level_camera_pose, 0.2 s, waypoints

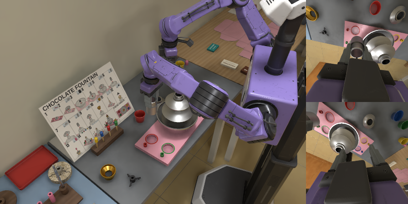R 70 796 1024, 1 100 0, -16 0 99, 73. L -8 852 858, -1 100 0, 58 0 81, 37. Base. Camera 1116, 0 71 71, 100 0 0
R518699506501600500484500599073 L498713464499600500558500581037 B500500500

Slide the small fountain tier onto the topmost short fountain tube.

R514715514500600500484500599073 L510703472500600500558500581000
